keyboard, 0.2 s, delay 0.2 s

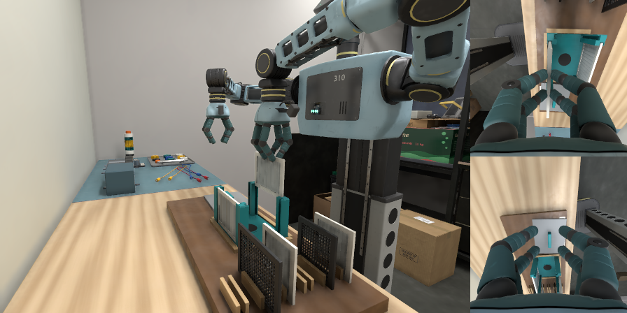R -63 86 890, 1 100 0, 94 -1 34, 30, tips 19 -23 131, 19 23 131, -19 23 131, -19 -23 131. L 93 99 606, 0 100 2, -90 1 -43, 0, tips 19 9 130, 19 -7 131, -19 -8 131, -19 8 131. Base. Camera 1174, 0 17 99, 100 0 0

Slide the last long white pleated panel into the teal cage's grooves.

L> f28 w1
